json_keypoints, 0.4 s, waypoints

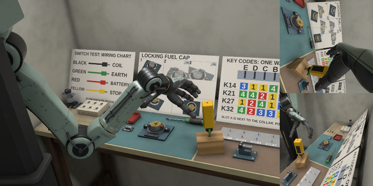R 334 -538 220, 3 -64 -77, 100 5 0, 115, tips 20 -12 148, 27 125 149, 5 126 150, -16 125 145. Camera -899 -640 949, 86 21 -46, 15 -98 -16
{"arm": {"points": [330.0, -461.8, 312.9, 266.5, -541.8, 220.4, 401.5, -534.6, 220.4], "thumb": [19.9, -12.3, 147.6], "index": [27.5, 124.9, 149.1], "middle": [4.7, 125.6, 149.8], "ring": [-16.0, 125.1, 145.3]}}

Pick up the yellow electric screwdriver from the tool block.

{"arm": {"points": [328.7, -475.8, 293.2, 271.7, -556.7, 201.0, 395.9, -549.0, 201.5], "thumb": [19.6, -2.6, 148.5], "index": [27.5, 117.0, 150.0], "middle": [4.7, 120.0, 149.7], "ring": [-16.1, 120.0, 145.2]}}
